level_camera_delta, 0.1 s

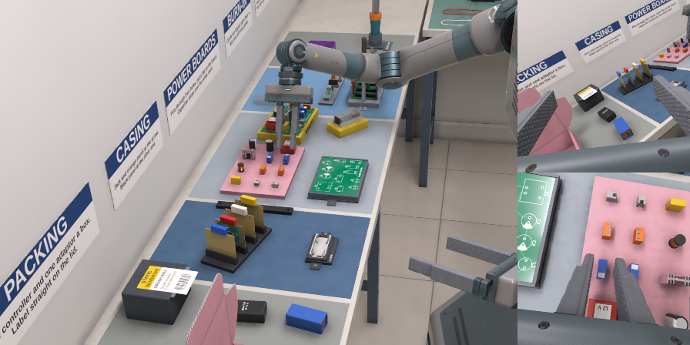R 2 1043 1825, -13 86 -50, -97 1 26, 27. L 253 834 1042, -77 7 64, 63 28 73, 128. Base. Camera 1871, -4 53 85, 100 7 0

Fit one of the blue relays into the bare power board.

R500505500500500500500 L500500500500500500500 B500500500
